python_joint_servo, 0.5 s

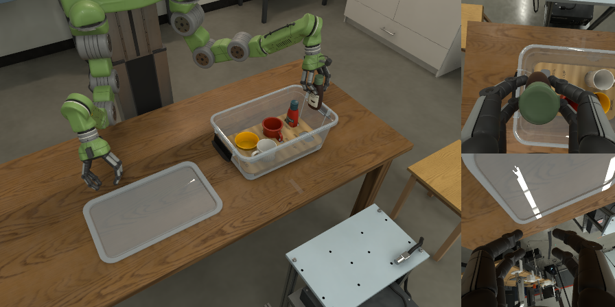R joints 23 5 64 72 70 -145 -26, 582 -360 991, 50 -1 -87, 33 92 18, 47, tips 19 -32 146, 18 31 147, -18 31 147, -18 -31 147. L joints 39 28 72 24 63 -136 110, 571 521 1019, 35 2 -94, 5 -100 0, 29, tips 19 22 146, 18 -23 146, -18 -23 146, -18 23 146. Torso joints 609. Base. Camera 1461 -408 1939, -60 35 -72, 51 86 0
right.servo_j([0.408, 0.079, 1.112, 1.253, 1.214, -2.528, -0.454])
right.gripper.move(0.047)
right.move_thumb(0.019, -0.032, 0.146)
right.move_index(0.018, 0.031, 0.147)
right.move_middle(-0.018, 0.031, 0.147)
right.move_ring(-0.018, -0.031, 0.147)
left.servo_j([0.672, 0.491, 1.263, 0.418, 1.103, -2.370, 1.928])
left.gripper.move(0.029)
left.move_thumb(0.019, 0.022, 0.146)
left.move_index(0.018, -0.023, 0.146)
left.move_middle(-0.018, -0.023, 0.146)
left.move_ring(-0.018, 0.023, 0.146)
torso.move(0.609)
base.move(0.000, 0.000, 0.000)

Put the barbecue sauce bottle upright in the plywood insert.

right.servo_j([0.409, 0.078, 1.111, 1.254, 1.215, -2.527, -0.455])
left.servo_j([0.610, 0.350, 1.126, 0.544, 0.955, -2.146, 1.754])
left.gripper.move(0.015)
left.move_thumb(0.019, 0.005, 0.140)
left.move_index(0.019, -0.001, 0.138)
left.move_middle(-0.017, 0.000, 0.138)
left.move_ring(-0.018, 0.000, 0.137)
